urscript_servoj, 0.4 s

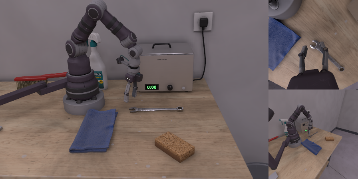R joints -8 36 28 115 15 42 11, 175 110 65, -20 -2 -98, -22 97 2, 40. Camera 871 -451 497, -70 58 -41, 66 75 -5
servoj([-0.1328, 0.6258, 0.4917, 2.0142, 0.2596, 0.7259, 0.1852])
rq_move(144)

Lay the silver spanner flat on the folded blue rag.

servoj([-0.3105, 0.7064, 0.4224, 1.7967, 0.3218, 0.7348, -0.1198])
